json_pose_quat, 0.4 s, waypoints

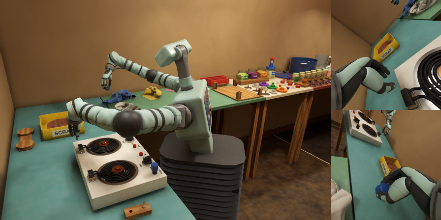R 641 -266 185, 0 0 -100, 26 97 0, 20, tips 13 22 104, 20 55 105, 6 56 105. L 543 304 130, 7 -4 -100, -77 64 -8, 23, tips 13 -21 104, 18 -57 105, 4 -57 105. Base. Camera -66 1202 663, 19 -91 -37, -98 -21 1
{"right": {"position": [0.641, -0.266, 0.185], "rotation": [0.001, 0.129, 0.992, 0.001], "gripper": 0.020, "thumb": [0.013, 0.022, 0.104], "index": [0.020, 0.055, 0.105], "middle": [0.006, 0.056, 0.105]}, "left": {"position": [0.543, 0.304, 0.130], "rotation": [0.023, -0.425, 0.904, -0.035], "gripper": 0.023, "thumb": [0.013, -0.021, 0.104], "index": [0.018, -0.057, 0.105], "middle": [0.004, -0.057, 0.105]}, "base": [0.000, 0.000, 0.000]}

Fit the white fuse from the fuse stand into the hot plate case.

{"right": {"rotation": [0.001, 0.130, 0.992, 0.002], "gripper": 0.005, "thumb": [0.013, 0.036, 0.100], "index": [0.019, 0.049, 0.103], "middle": [0.005, 0.049, 0.102]}, "left": {"position": [0.479, 0.374, 0.129], "rotation": [0.006, -0.397, 0.918, -0.008], "middle": [0.004, -0.056, 0.104]}}
